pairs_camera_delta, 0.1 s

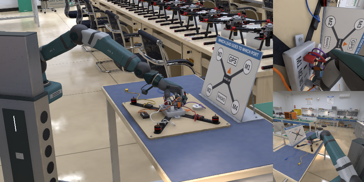R 190 63 1936, 29 79 -54, 94 -14 31, 2, tips 17 34 106, 22 58 109, 6 45 63. Base. Camera 705, -6 -95 -30

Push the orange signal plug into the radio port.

position x=-1 y=+3 z=+0 rotation rx=+0.0 ry=+0.0 rz=+0.2 grip=-2 thumb thumb_x=+3 thumb_y=+17 thumb_z=-10 index index_x=+0 index_y=-18 index_z=-12 middle middle_x=+0 middle_y=+0 middle_z=+0 | base forward=+0 left=+0 turn_left=+0.0
